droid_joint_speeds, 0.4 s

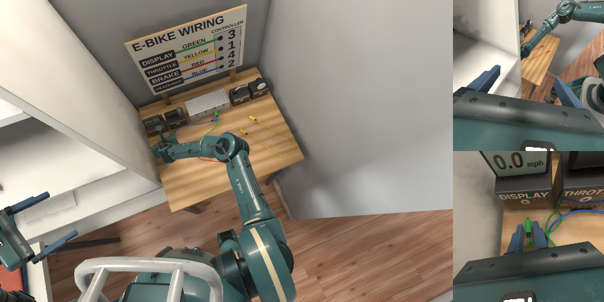R joints 79 8 -124 68 41 -38 -92, 609 -27 844, 61 13 -78, 21 -98 0, 19. L joints 32 50 17 133 -71 97 -14, 336 212 1252, 34 -75 -56, -94 -33 -13, 110. Torso joints 482. Base. Camera 159 -171 1836, 29 -10 -95, -37 -93 -1

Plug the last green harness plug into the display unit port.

[-0.01, -0.02, 0.01, -0.03, 0.02, -0.01, -0.01, 0.82, 0.00, 0.00, 0.00, 0.00, 0.00, 0.00, 0.00, 0.00, 0.000, 0.000, 0.000, 0.000]
